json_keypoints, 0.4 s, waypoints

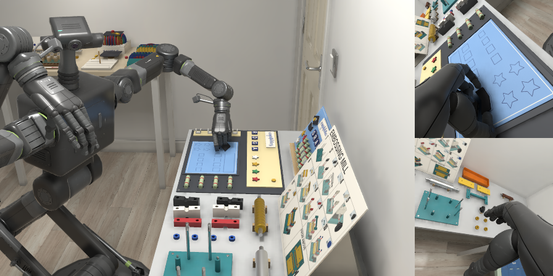R 425 -407 398, 0 0 -100, 100 0 0, 96, tips 15 -12 123, 21 106 124, 4 106 125, -13 107 122, -28 104 102. L 376 387 -6, 0 0 -100, -38 93 0, 30, tips 15 -17 107, 16 -78 107, 6 -45 63, -10 -43 56, -22 -42 50. Base. Camera 1080 -1048 818, -42 80 -44, 89 45 -2
{"right": {"points": [425.4, -407.5, 518.5, 367.1, -407.5, 398.6, 483.1, -407.4, 398.3], "thumb": [15.0, -12.0, 123.1], "index": [21.1, 105.6, 124.2], "middle": [4.0, 106.3, 125.3], "ring": [-12.5, 106.7, 121.6], "little": [-28.1, 104.4, 102.2]}, "left": {"points": [375.4, 387.2, 114.3, 366.1, 410.3, -5.6, 384.9, 364.5, -5.7], "thumb": [15.0, -16.8, 107.1], "index": [15.9, -77.9, 107.4], "middle": [6.3, -44.7, 63.0], "ring": [-10.1, -43.3, 55.7], "little": [-21.9, -42.1, 50.4]}, "base": [0.0, 0.0, 0.000]}

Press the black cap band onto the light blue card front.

{"right": {"points": [426.3, -406.9, 518.1, 368.3, -406.9, 398.1, 484.3, -407.0, 398.1]}, "left": {"points": [377.9, 377.0, 124.3, 368.2, 402.0, 4.4, 388.4, 353.1, 4.3], "thumb": [15.3, -14.3, 106.8], "index": [15.3, -79.4, 108.1], "middle": [6.3, -44.2, 66.0], "ring": [-10.1, -41.8, 58.2], "little": [-21.9, -41.1, 52.9]}}
